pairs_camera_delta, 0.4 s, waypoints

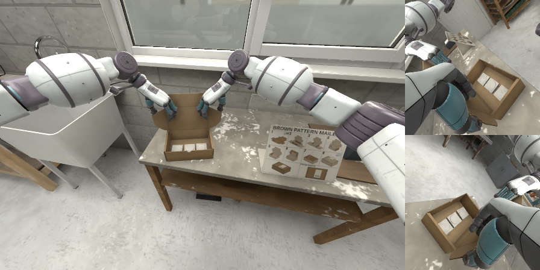R 46 -106 701, -3 58 81, -93 29 -24, 48, tips 20 23 154, 30 90 155, 6 92 155. L -190 -93 687, 1 58 81, -97 -18 14, 48, tips 20 -23 153, 30 -90 155, 6 -93 155. Base. Head -4 43. Camera 1360, 0 -73 -68

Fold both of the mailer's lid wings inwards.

R: position x=-10 y=+10 z=-15 rotation rx=-2.2 ry=+15.1 rz=+20.7 grip=-39 thumb thumb_x=+3 thumb_y=+29 thumb_z=-7 index index_x=+0 index_y=-18 index_z=-5 middle middle_x=+0 middle_y=-9 middle_z=-3 | L: position x=+12 y=+8 z=-14 rotation rx=-1.5 ry=-15.5 rz=-21.2 grip=-40 thumb thumb_x=+4 thumb_y=-30 thumb_z=-8 index index_x=+0 index_y=+18 index_z=-5 middle middle_x=+0 middle_y=+11 middle_z=-4 | base forward=+0 left=+0 turn_left=+0.0
